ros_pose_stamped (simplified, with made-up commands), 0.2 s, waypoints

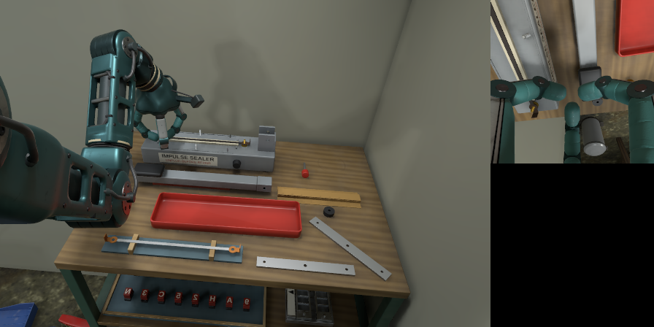R 561 -32 107, 0 0 -100, -73 68 0, 16, tips 0 -17 136, 14 8 137, -14 8 136. Base. Camera -88 -205 574, 78 -3 -63, 0 -100 4
pose: {position: {x: 0.5606, y: -0.0316, z: 0.1068}, orientation: {x: -0.401, y: 0.916, z: 0.001, w: 0.000}}
gripper: {position: 0.0165}
thumb: {thumb_x: 0.0000, thumb_y: -0.0167, thumb_z: 0.1364}
index: {index_x: 0.0142, index_y: 0.0082, index_z: 0.1366}
middle: {middle_x: -0.0143, middle_y: 0.0082, middle_z: 0.1364}
base: {forward: 0.0000, left: 0.0000, turn_left: 0.000}

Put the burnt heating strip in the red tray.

pose: {position: {x: 0.5720, y: -0.0434, z: 0.1065}, orientation: {x: -0.377, y: 0.926, z: 0.000, w: 0.001}}
gripper: {position: 0.0167}
thumb: {thumb_x: 0.0000, thumb_y: -0.0164, thumb_z: 0.1356}
index: {index_x: 0.0142, index_y: 0.0081, index_z: 0.1370}
middle: {middle_x: -0.0148, middle_y: 0.0080, middle_z: 0.1366}
base: {forward: -0.0001, left: 0.0000, turn_left: 0.000}
